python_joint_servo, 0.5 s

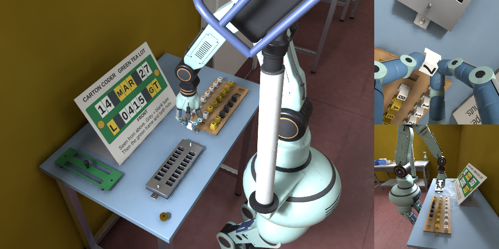R joints -15 11 131 -5 30 7, 326 92 92, 0 0 -100, 98 21 0, 11, tips 0 -25 147, 6 5 145, -6 5 145. Torso joints 283. Base. Camera -329 809 1049, 48 -52 -71, -74 -68 0
arm.servo_j([-0.268, 0.194, 2.293, -0.079, 0.528, 0.125])
arm.gripper.move(0.011)
arm.move_thumb(0.000, -0.025, 0.147)
arm.move_index(0.006, 0.005, 0.145)
arm.move_middle(-0.006, 0.005, 0.145)
torso.move(0.283)
base.move(0.000, 0.000, 0.000)

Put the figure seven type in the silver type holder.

arm.servo_j([-0.482, 0.243, 2.267, -0.117, 0.519, 0.370])
arm.gripper.move(0.000)
arm.move_thumb(0.000, -0.014, 0.143)
arm.move_index(-0.002, -0.002, 0.140)
arm.move_middle(0.002, -0.002, 0.140)
